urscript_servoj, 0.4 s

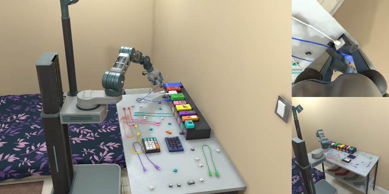R joints -1 -67 60 65 34 34 37, 578 460 90, 52 6 -85, 85 10 52, 0, tips 0 21 128, 9 0 157, 0 -19 96, -11 0 158. Torso joints 587. Base. Camera 320 -1707 1115, 6 89 -46, 100 -6 2
servoj([-0.0215, -1.1771, 1.0479, 1.1269, 0.5939, 0.6011, 0.6512])
rq_move(255)
set_thumb([0.000, 0.021, 0.128])
set_index([0.009, 0.000, 0.157])
set_middle([0.000, -0.019, 0.096])
set_ring([-0.011, 0.000, 0.158])
set_torso([0.587])
set_base([0.000, 0.000, 0.0000])

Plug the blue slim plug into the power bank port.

servoj([-0.0223, -1.1668, 1.0533, 1.1197, 0.5941, 0.5941, 0.6487])
set_thumb([0.000, 0.027, 0.122])
set_index([0.010, 0.000, 0.158])
set_middle([0.000, -0.023, 0.098])
set_ring([-0.004, 0.000, 0.156])
